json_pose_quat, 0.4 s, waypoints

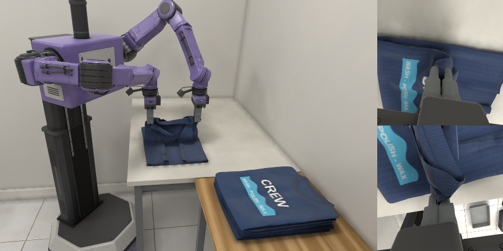R 329 79 126, 0 0 -100, 59 -81 0, 5. L 499 216 126, 0 0 -100, 59 -81 -1, 7. Base. Camera 948 -831 638, -38 82 -44, 89 45 6
{"right": {"position": [0.329, 0.079, 0.126], "rotation": [0.000, -0.951, -0.310, 0.000], "gripper": 0.005}, "left": {"position": [0.499, 0.216, 0.126], "rotation": [0.002, -0.951, -0.310, 0.001], "gripper": 0.007}, "base": [0.000, 0.000, 0.000]}

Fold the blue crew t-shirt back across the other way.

{"right": {"position": [0.340, 0.069, 0.126], "rotation": [0.000, -0.956, -0.293, -0.001], "gripper": 0.002}, "left": {"position": [0.513, 0.201, 0.126], "rotation": [0.001, -0.956, -0.293, -0.001], "gripper": 0.005}, "base": [-0.006, 0.000, 0.010]}
